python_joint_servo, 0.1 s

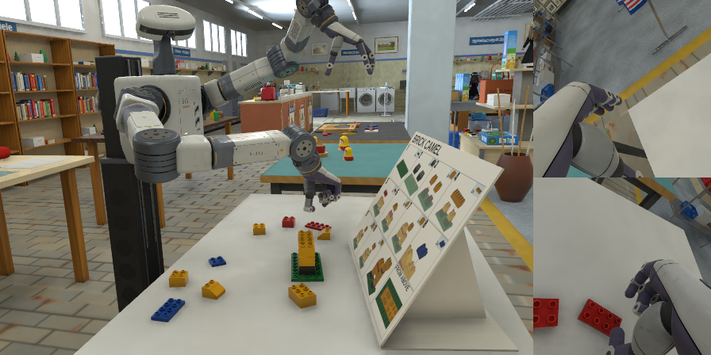R joints 66 54 -71 95 92 -57 -28, 567 -202 48, 0 0 -100, 47 88 0, 25, tips 16 19 106, 16 75 107, 6 44 75, -10 40 66, -21 39 60. L joints 112 8 -73 66 70 -97 54, 630 -10 408, 0 0 -100, -100 0 0, 96, tips 15 12 123, 21 -106 124, 4 -106 125, -13 -107 122, -28 -104 102. Torso joints 586. Base. Camera 715 -1287 383, -25 94 -22, 97 25 -4
right.servo_j([1.152, 0.939, -1.236, 1.665, 1.607, -0.997, -0.485])
right.gripper.move(0.025)
right.move_thumb(0.016, 0.019, 0.106)
right.move_index(0.016, 0.075, 0.107)
right.move_middle(0.006, 0.044, 0.075)
right.move_ring(-0.010, 0.040, 0.066)
right.move_little(-0.021, 0.039, 0.060)
left.servo_j([1.951, 0.136, -1.274, 1.144, 1.222, -1.689, 0.948])
left.gripper.move(0.096)
left.move_thumb(0.015, 0.012, 0.123)
left.move_index(0.021, -0.106, 0.124)
left.move_middle(0.004, -0.106, 0.125)
left.move_ring(-0.013, -0.107, 0.122)
left.move_little(-0.028, -0.104, 0.102)
torso.move(0.586)
base.move(0.000, 0.000, 0.000)

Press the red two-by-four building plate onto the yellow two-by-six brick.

right.servo_j([1.152, 0.940, -1.236, 1.665, 1.609, -0.995, -0.485])
right.move_middle(0.006, 0.044, 0.074)
right.move_ring(-0.010, 0.040, 0.067)
